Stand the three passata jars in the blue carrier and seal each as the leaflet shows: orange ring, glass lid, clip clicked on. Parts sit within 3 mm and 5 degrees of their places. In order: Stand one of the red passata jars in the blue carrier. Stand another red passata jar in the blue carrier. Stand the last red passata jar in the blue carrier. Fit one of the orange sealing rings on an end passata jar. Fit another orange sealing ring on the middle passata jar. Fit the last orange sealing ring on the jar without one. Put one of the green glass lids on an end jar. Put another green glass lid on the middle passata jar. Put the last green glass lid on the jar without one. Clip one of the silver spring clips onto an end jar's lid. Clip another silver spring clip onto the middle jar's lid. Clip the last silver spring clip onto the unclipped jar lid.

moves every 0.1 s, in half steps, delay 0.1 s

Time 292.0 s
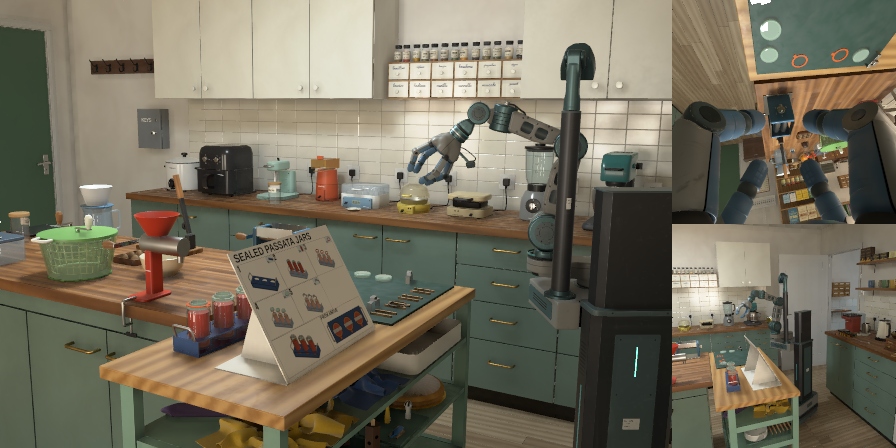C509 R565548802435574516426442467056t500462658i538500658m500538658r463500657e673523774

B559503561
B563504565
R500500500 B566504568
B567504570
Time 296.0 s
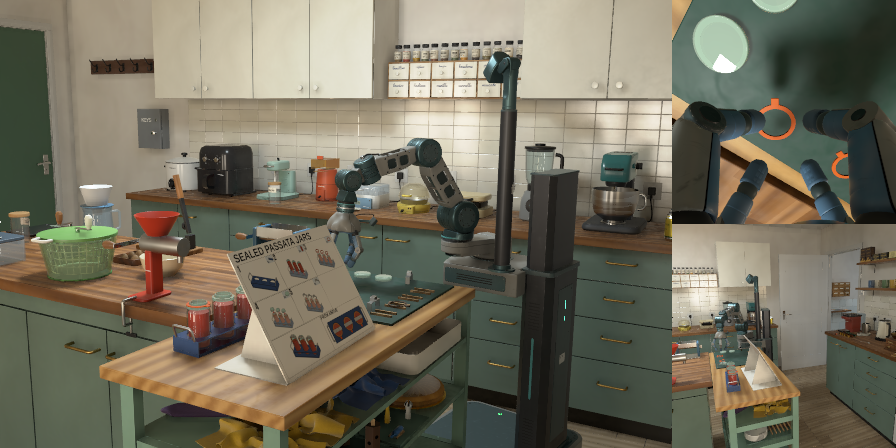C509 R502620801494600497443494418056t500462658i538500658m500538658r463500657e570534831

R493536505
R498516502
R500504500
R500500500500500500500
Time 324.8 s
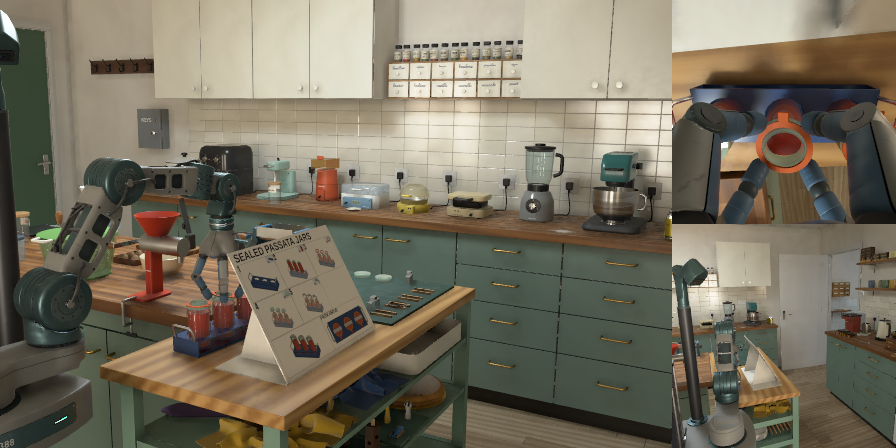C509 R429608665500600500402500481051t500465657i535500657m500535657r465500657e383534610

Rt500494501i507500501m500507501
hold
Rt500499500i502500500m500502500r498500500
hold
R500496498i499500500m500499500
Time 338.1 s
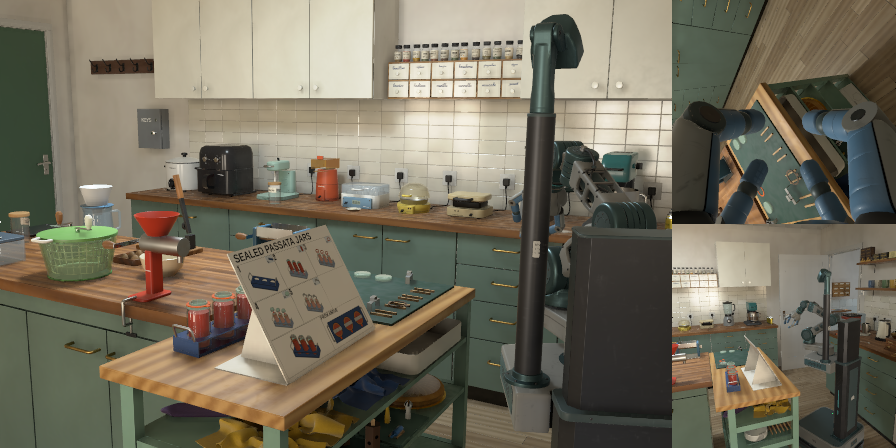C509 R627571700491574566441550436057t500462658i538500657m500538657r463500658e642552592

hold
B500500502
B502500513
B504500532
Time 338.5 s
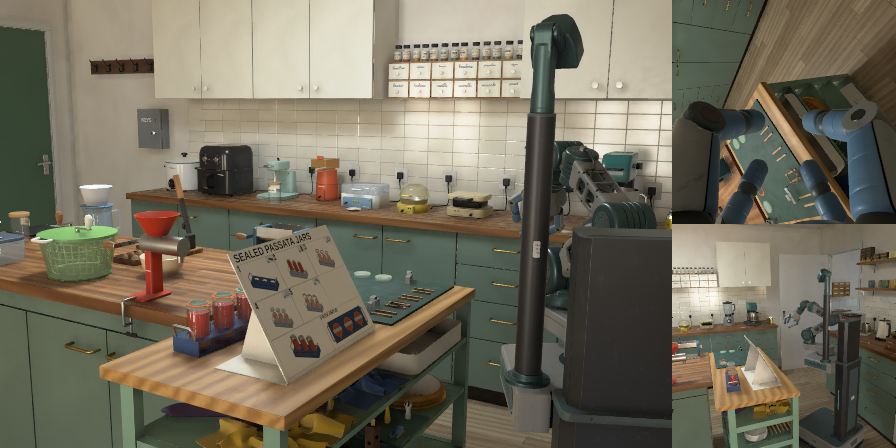C509 R626571700491574566441550436057t500462658i538500657m500538657r463500658e642552592

R498500502 B506500548
B508500555
B508500552
B506500542
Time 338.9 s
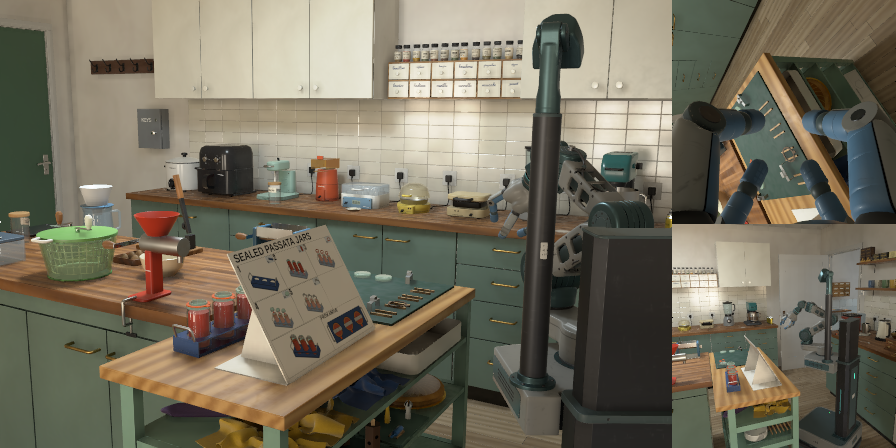C509 R610571700481574564452550428057t500462658i538500657m500538657r463500658e641552595

B503500526
hold
R502500500
hold
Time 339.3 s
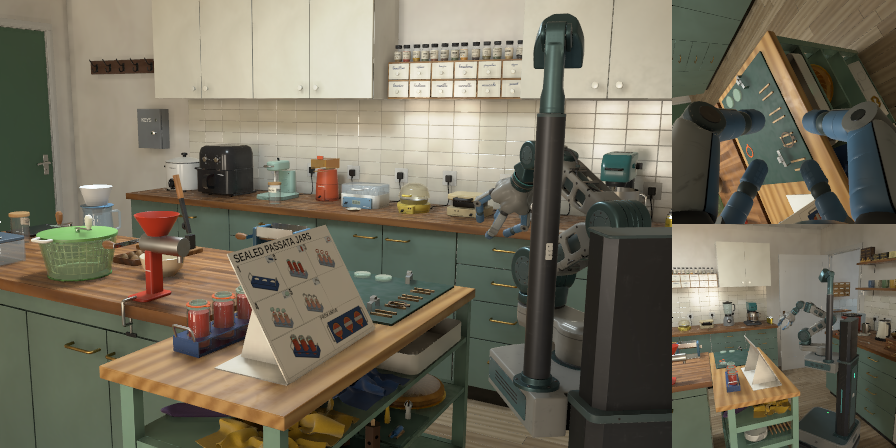C509 R603571699477574563457550425057t500462658i538500657m500538657r463500658e641552597

hold
hold
B501500502
B503500508
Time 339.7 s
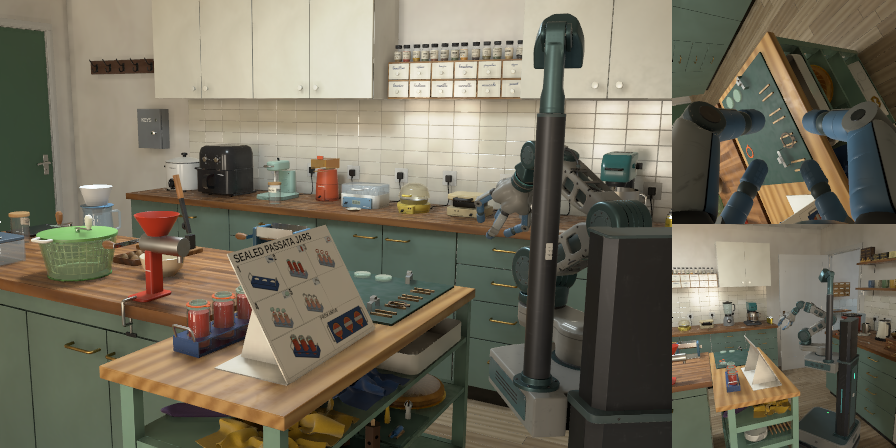C509 R603571700477574563456550425057t500462658i538500657m500538657r463500658e641552597

B507500517
B511500527
B515500536
R498500500 B519501544
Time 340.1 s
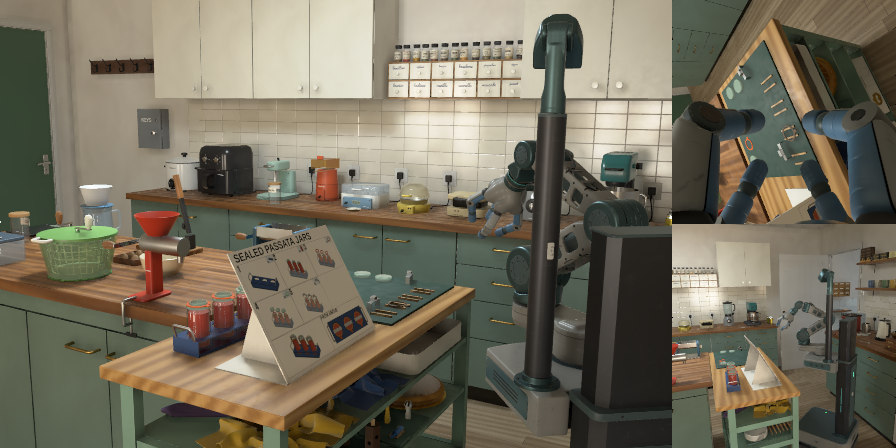C509 R596571701473574561461550422057t500462658i538500657m500538657r463500658e641552600

B522501551
B524501557
B527502563
B530502570
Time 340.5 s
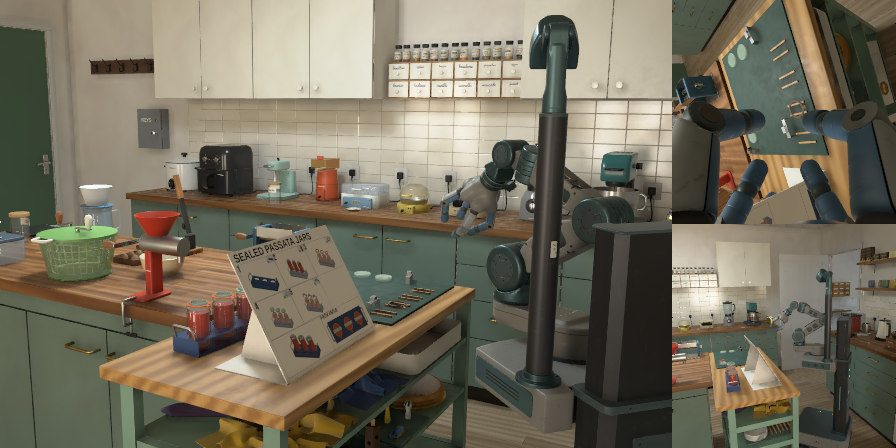C509 R577571702463574556475550417057t500462658i538500657m500538657r463500658e638552610

B531502572
B532502575
B532502578
R498500500 B532502578
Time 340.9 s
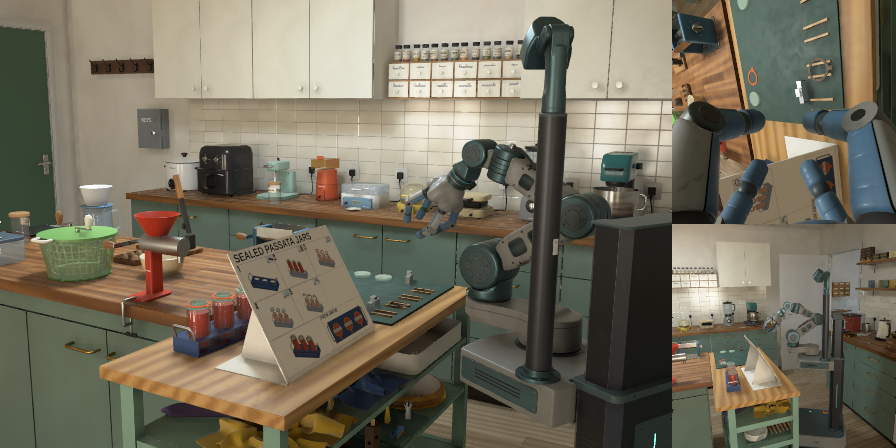C509 R551571699451574546495550413057t500462658i538500657m500538657r463500658e632552624

B532502577
B532502575
B530502572
B528502566
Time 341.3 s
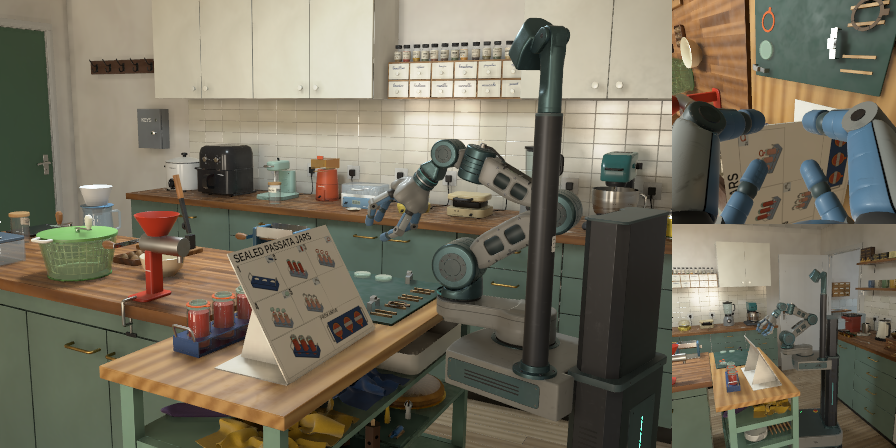C509 R526571690442574533515550415057t500462658i538500657m500538657r463500658e622552636

B525502560
B522502553
B519501545
R502500500 B516501537
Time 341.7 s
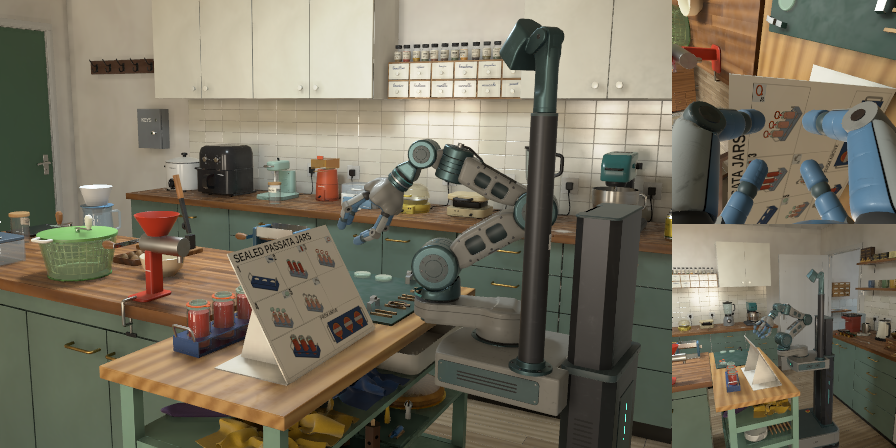C509 R509571679437574522531550419057t500462658i538500657m500538657r463500658e613552643

R502500502 B512501529
B508501521
B504501510
hold
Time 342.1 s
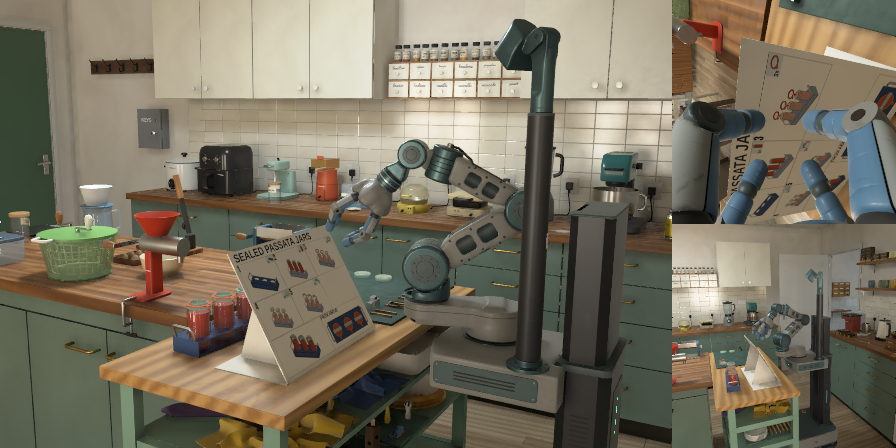C509 R502571674435574517537550422057t500462658i538500657m500538657r463500658e608552647

hold
hold
R500500502
hold
hold
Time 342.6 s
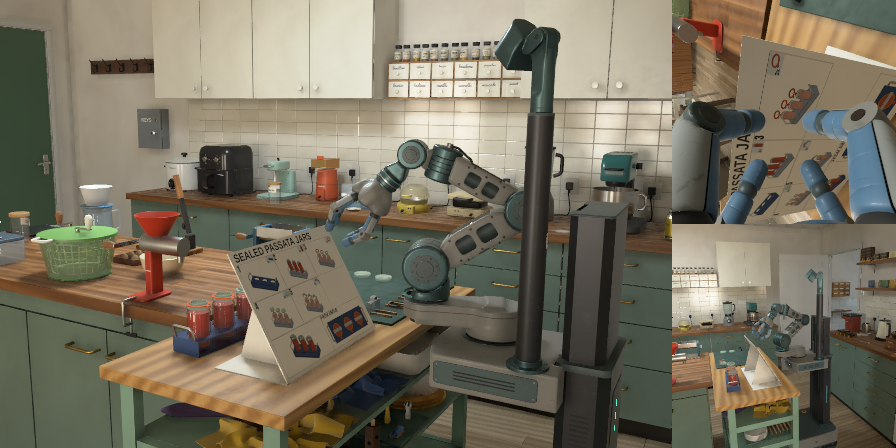C509 R502571674435574517537550422057t500462658i538500657m500538657r463500658e608552647

R500498500 B500500500
R500484500
R501470504
R504466517500502500500
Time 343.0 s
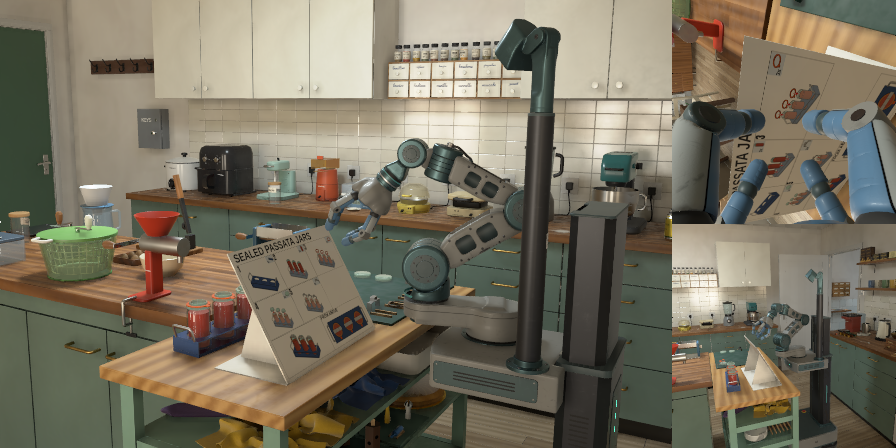C509 R502569674435574517537550422057t500462658i538500657m500538657r463500658e607552647

R508466539500506500500
R512466568502512498500
R515470593502516498500
R509486610502518498500
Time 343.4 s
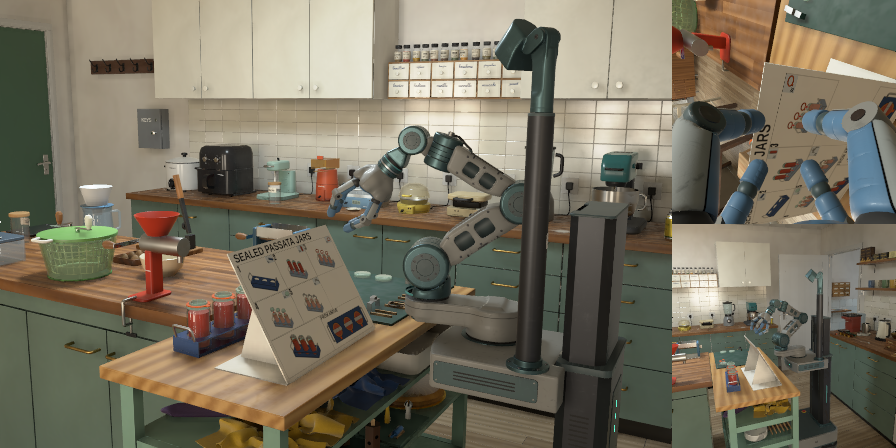C509 R504562682436575520533550420057t500462658i538500657m500538657r463500658e606548650

R503504619500520500500
R490528614500520502500
R481548608498520502500e487458540
R474566601496520499500
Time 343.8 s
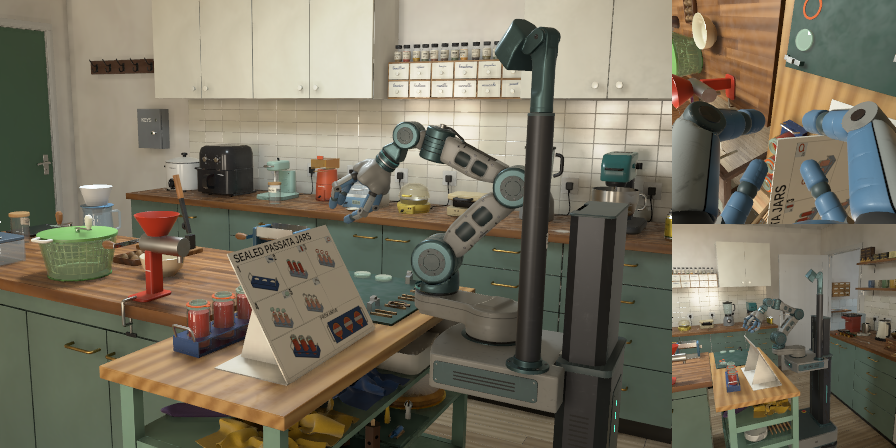C509 R504562707440575528523550416057t500462658i538500657m500538657r463500658e604540660

R469576596494520499500
R467582589491518496500
R466586585490516492500
R467586579486514487500
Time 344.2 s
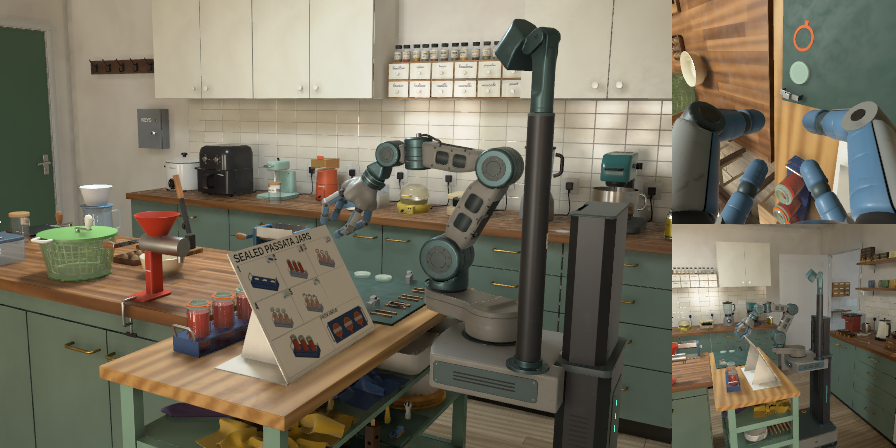C509 R499578727447578532512544411057t500462658i538500657m500538657r463500658e594529668

R468586575483514482500
R470584573482514478500
R472584572479512475500
R474582566477510473500
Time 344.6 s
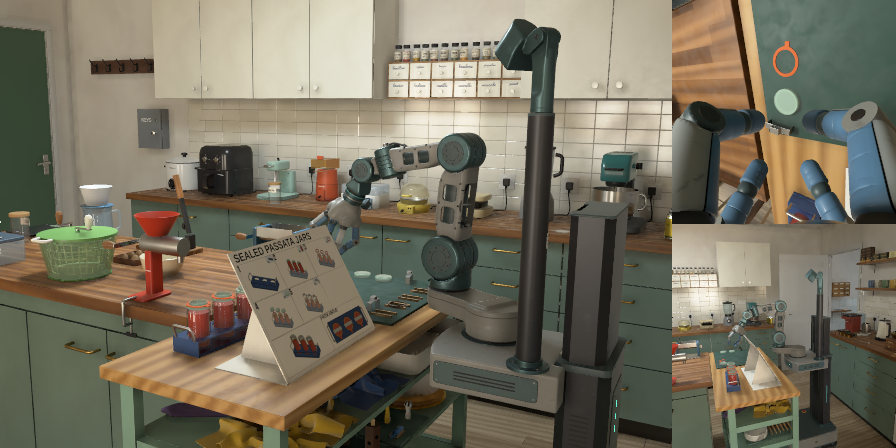C509 R493596744461588526508531405057t500462658i538500657m500538657r463500658e573522684

R476580566478510471500
R474578564478508469500
R475576560480508469500
R480568553483508474500
